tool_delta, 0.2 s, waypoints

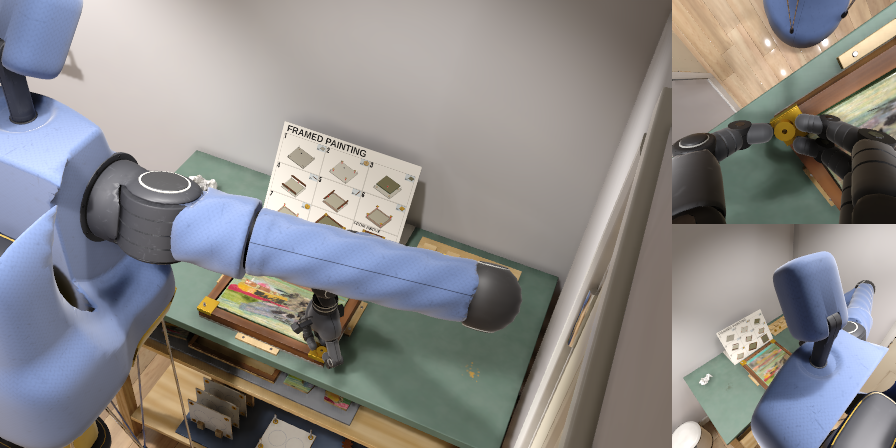R 39 1524 1113, 0 100 0, -46 0 89, 24, tips 0 -24 158, 15 22 160, -15 22 160. Base. Camera 1571, 3 70 72, 100 -5 0

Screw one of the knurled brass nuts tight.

R498501499500500452501t500500500i500500500m500500500 B500500500
